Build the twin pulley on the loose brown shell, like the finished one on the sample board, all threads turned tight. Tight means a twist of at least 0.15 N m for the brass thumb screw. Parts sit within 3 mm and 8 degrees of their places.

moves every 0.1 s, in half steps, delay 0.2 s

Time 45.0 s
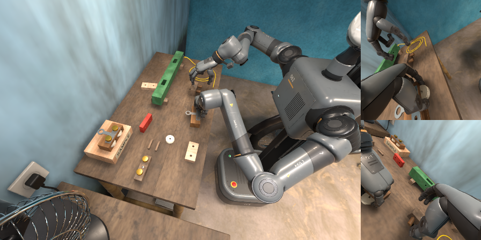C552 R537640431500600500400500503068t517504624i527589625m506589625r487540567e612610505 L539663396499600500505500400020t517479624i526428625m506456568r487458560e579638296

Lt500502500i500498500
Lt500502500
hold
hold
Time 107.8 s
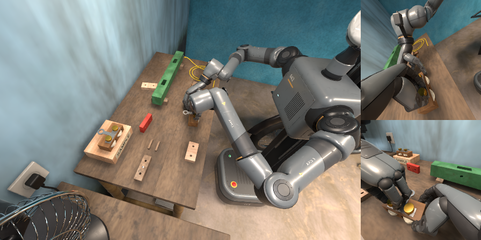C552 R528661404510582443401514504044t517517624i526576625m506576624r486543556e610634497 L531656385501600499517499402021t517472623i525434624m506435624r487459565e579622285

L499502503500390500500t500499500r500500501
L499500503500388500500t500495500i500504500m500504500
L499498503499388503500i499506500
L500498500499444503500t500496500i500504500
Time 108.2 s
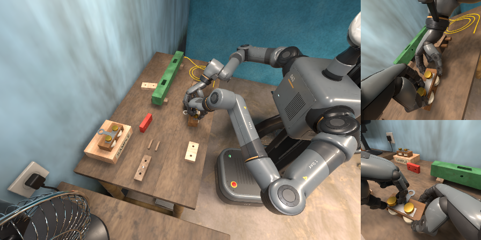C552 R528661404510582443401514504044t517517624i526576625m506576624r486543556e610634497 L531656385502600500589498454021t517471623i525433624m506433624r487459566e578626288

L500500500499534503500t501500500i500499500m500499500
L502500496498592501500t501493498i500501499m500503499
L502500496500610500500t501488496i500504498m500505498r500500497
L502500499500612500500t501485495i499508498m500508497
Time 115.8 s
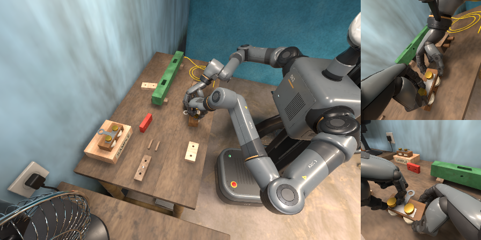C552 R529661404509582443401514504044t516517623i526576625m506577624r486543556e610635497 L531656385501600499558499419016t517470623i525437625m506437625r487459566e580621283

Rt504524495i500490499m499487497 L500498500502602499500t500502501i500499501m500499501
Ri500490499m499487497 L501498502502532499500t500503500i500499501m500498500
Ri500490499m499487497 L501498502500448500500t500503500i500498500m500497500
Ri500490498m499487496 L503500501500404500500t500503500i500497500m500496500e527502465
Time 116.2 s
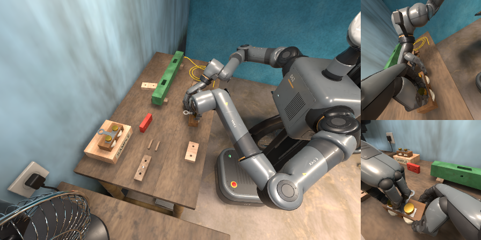C552 R528661404510582443401514504044t516517623i526576625m506576624r486543556e610634497 L531656385501600500495500400019t517472624i525436625m506437625r487459566e576620288

L503500501500394500500t500503500i500496500e523528480
L499500503500392500500t500501500m500498500
L498500504501390502500t500497500i500502500m500502500
L499500503501388502500t500494500i499506500m500506500
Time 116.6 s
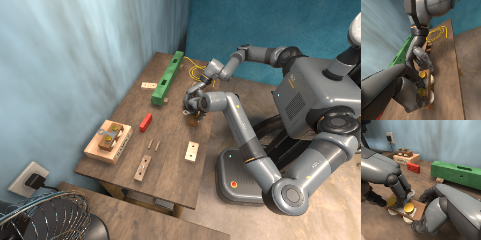C552 R529661404509582443401514504044t517517624i526576625m506576624r486543556e610635497 L531656384501600499556499417025t517475624i525433625m506433625r487459566e581624284

L498500501501390502500i499507500
L498498501499452503500t500495500i499506500m500501500
L500500500498542501500t500499500i500503499m500503499
L502500496497596499500t501492498i500504499m500505498r500500499
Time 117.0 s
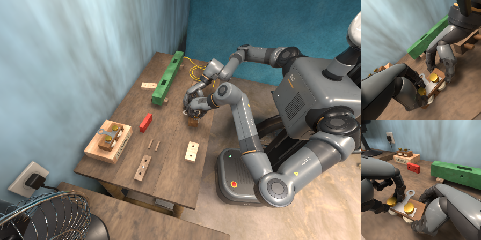C552 R528661404510582443401514504044t517517624i526576625m506576624r486543556e610635497 L531656385501600501598499478018t517471624i525437625m506436626r487459566e576628292

L502500496500610500500t501486496i499507498m500508497r500500497
L502500499500610500500t501484495i499509497m500509496
L500500500502610499500r500500497
Ri500490499m499487497 L500498500502610499500t500493498i500504499m500504499r500500501
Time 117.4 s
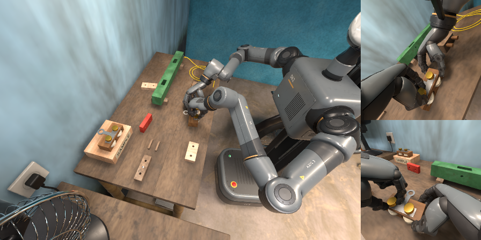C552 R529661404510582443401514504044t517516624i526576625m506576624r486543556e610634497 L531656385501600499555499417015t518469624i525438625m506437625r487459564e581623284

Rt502524495i500490499m499487497 L502498499502610499500t500501500i500499500m500499500
Ri500490499m499487497 L501498502502554499500t500501500i500498500m500498500
Ri500490498m499487496 L499498503500466500500t500502500i500498500m500498500
Ri500490498m499487496 L500498500498408501500t500501500i500497500m500497500
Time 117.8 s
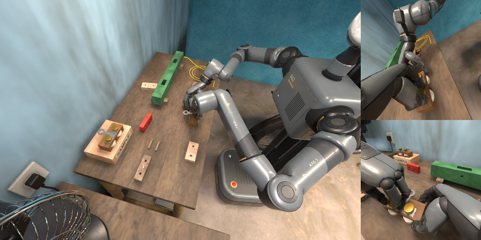C552 R528661404510582443401514504044t516517623i526576625m506576625r486543556e610634497 L531656385501600500493500400018t518472624i525437625m506436625r487459565e576621289

Ri500490498m499487496 L502500499500394500500t500503500i500496500m500496500
Ri500490498m499487496 L501500502501392502500i501494500m500496500r500500501
Ri500490499m499487496 L499500503501390502500t499502500i500496500m500498500
Ri500490499m499487496 L498500504501388502500t499494500i499507500m500506500r500501502
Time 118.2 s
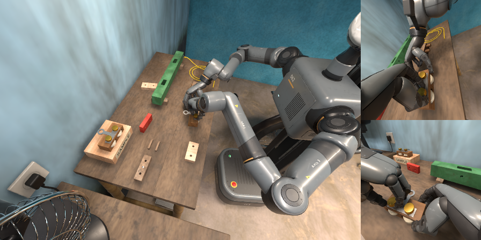C552 R528661404510582443401514504043t516517623i526576625m506576625r486543556e610634497 L531656384502600499561498421025t518474624i525433625m506432625r487459565e580621283

Ri500490499 L499500503501386502500i499507500m500506500
Ri500490498m499487496 L498498501499436503500t500494500i499508500m500506500
Ri500490498m499487496 L500498500498526501500t500499499i500504499m500502499
Ri500490498m499487496 L501500497498588501500t501493498i500505498m500504498r500500499
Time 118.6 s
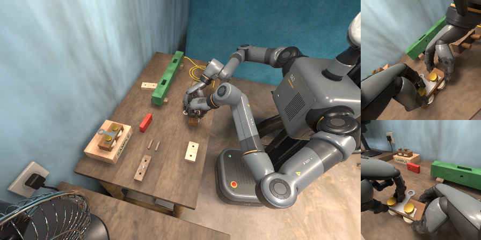C552 R528661404510582443401514504043t516517623i526576625m506576625r486543556e610634497 L531656385501600500598499478018t516471624i525437626m506435626r487460567e576626292

Ri500490499 L502500496500610500500t501487496i499507497m500506497r500500497
Ri500491499m499487497 L501498497500612500500t501483495i499509497m500508497
Ri500490499m499487497 L500498500502610499500m500508497r500500497
Rt503524495i500490498m499487496 L500498500502608499500t500491498i500505499m500504499r500500499
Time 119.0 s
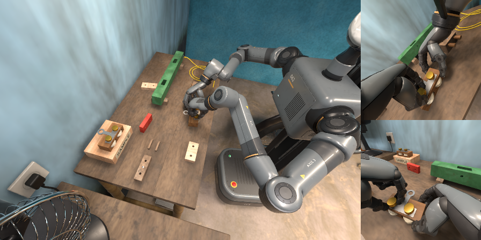C552 R529661404510582443401514504043t516517623i526576625m506576624r486543556e610635497 L531657385501600499567498425016t517469623i525438625m506436625r487460565e580621283

Ri500490498m499487496 L500496500503608501500t500499500i500501500m500501500r500500501
Ri500490498m499487496 L500496500503576501500t500501500i500499500m500499500r500500502
Ri500490499m499487496 L501498502502494499500t500502500i500498500m500498500
Ri500490499m499487497 L501498502500424500500t500502500i500497500m500497500
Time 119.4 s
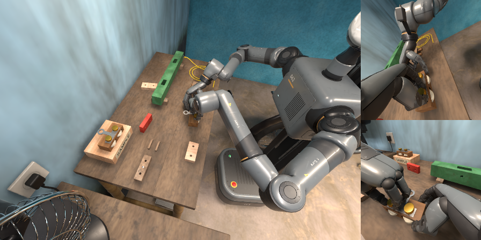C552 R528661404510582443401514504043t516517624i526576625m506576625r486543556e610634497 L531656384500600500496500400017t517471624i525438625m506436625r487460564e576620288

Ri500490499m499487497 L502498499500398500500t500502500i500496500m500497500
Ri500490498m499487496 L501500502500394500500m500497500
Ri500490498m499487496 L498502504500394500500
Ri500490498m499487496 L498500504501392502500t500494500i499506500m500506500r500500501
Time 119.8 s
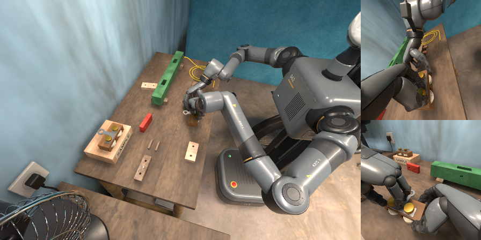C552 R529661404509582443401514504044t517517624i526576625m506576625r486543556e610634497 L531656384501600499554499416023t517473624i525434625m506432625r487460565e580619283

Ri500490498m499487496 L499500503501390502500
Ri500490499m499487496 L498500501499404503500t500494500i499507500
Ri500490499m499487496 L500500500498446501500t500498499i500503499m500502499
Ri500490499m499487497 L500500500498482501500t501491497i500505498m500505497r500499499
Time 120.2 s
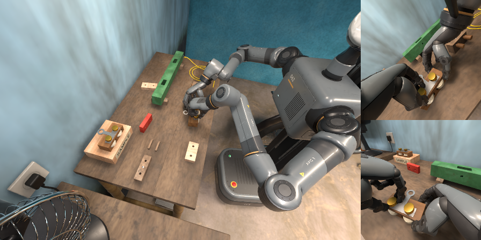C552 R528661404510582443401514504044t517516624i526576625m506576624r486543556e610635497 L531656385501600501597499477017t517470624i525438626m506435626r487460566e576624291

Ri500490498m499487496 Lt502485495i499507497m500507496r500500497
Ri500490498m499487496 Lt502483495i499508497m500508496
Ri500490498m499487496 Lm500508497r500500497
Ri501490499m499487496 Lr500500497
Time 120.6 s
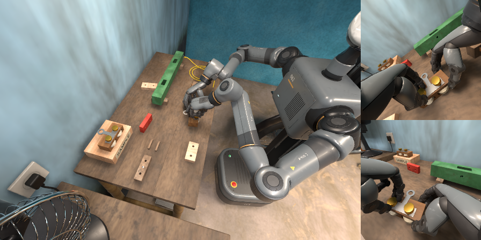C552 R528661404510582443401514504043t517517624i526576625m506576625r486543556e610634497 L531656385500600500599500485015t517469623i525438625m506436625r487460564e575625293

Ri501490499m499487496 L501498497500532500500r500500497
Ri501490499m499487496 L501500497499576498500r500500497
Ri501490498m499487496 L502500496499602498500
Ri501490498m499487496 L502500496500608500500i499509497r500499497
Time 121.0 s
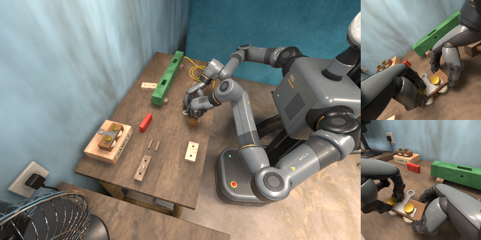C552 R528661404510582443401514504044t517517624i526576625m506576625r486543556e610634497 L531656385501600499591499460015t517469623i525438625m506436625r487460560e577623288

Ri501490498m499487496 L502500499503608501500
Ri501490499m499487497 L502498499502606499500t501486495
Ri501490499m499487497 L499498498502606499500t501493498i500504499m500504499r500500501
Ri501490499m499487497 L500498500502606499500t500501500i500499500m500500501
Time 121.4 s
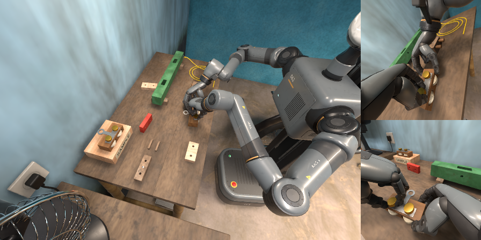C552 R529661404509582443401514504043t517516624i526576625m506576624r486543556e610635497 L531656384501600499545499411015t517468623i525438625m506436625r487459558e580618283

Rt502524495i501490498m499487496 L501498502502554499500m500499500
Ri501490498m499487496 L501498502502468499500t500501500i500498500m500498500
Ri501490499m499487496 L503500501500412500500t500501500i500497500m500497499
Ri501491499m499487496 L503500501500400500500t500502500i500496500m500496500e524516475
